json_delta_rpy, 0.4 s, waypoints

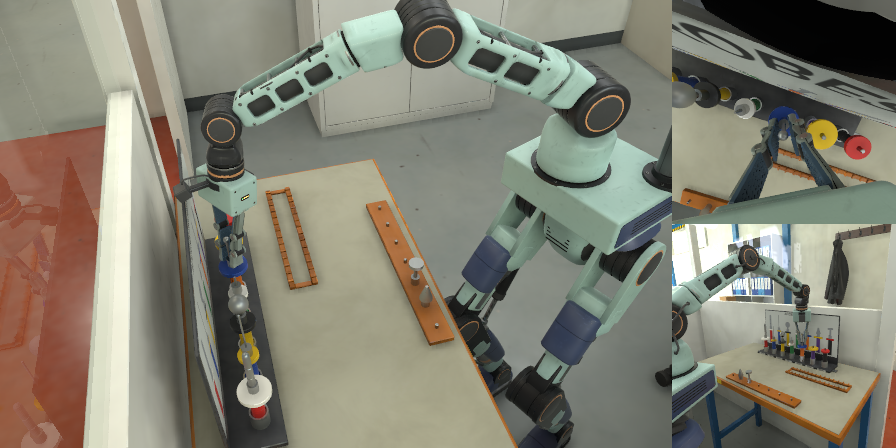R 654 -255 135, 13 2 -99, 25 -97 1, 17. Base. Camera 922 559 946, -39 -63 -67, -83 56 -4

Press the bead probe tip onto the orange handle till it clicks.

{"arm": {"position": {"x": -0.2, "y": 0.0, "z": -0.1}, "rotation": {"roll": 0.0, "pitch": 0.1, "yaw": 0.0}, "grip": 0.27}, "base": {"forward": 0.1, "left": -0.3, "turn_left": 0.0}}
